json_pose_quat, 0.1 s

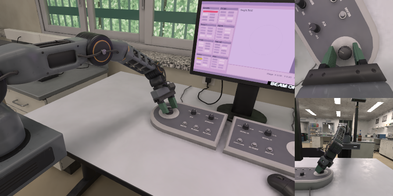R 651 -220 61, -9 -53 -84, -93 35 -12, 47. Camera -84 -513 505, 78 44 -45, 50 -87 2
{"arm": {"position": [0.651, -0.220, 0.061], "rotation": [0.194, 0.532, -0.799, 0.205], "gripper": 0.047}}

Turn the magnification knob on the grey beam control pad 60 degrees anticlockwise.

{"arm": {"gripper": 0.026}}
